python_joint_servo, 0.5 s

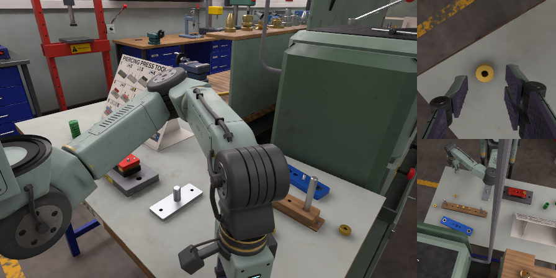R joints -10 107 75 129 -112 -90 -91, 411 -298 62, 0 0 -100, 51 86 0, 42. Torso joints 611. Base. Camera 198 -429 485, 65 60 -47, 68 -73 2
arm.servo_j([-0.179, 1.868, 1.315, 2.251, -1.960, -1.577, -1.581])
arm.gripper.move(0.042)
torso.move(0.611)
base.move(0.000, 0.000, 0.000)

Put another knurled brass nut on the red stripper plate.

arm.servo_j([-0.162, 1.824, 1.407, 2.284, -1.868, -1.527, -1.605])
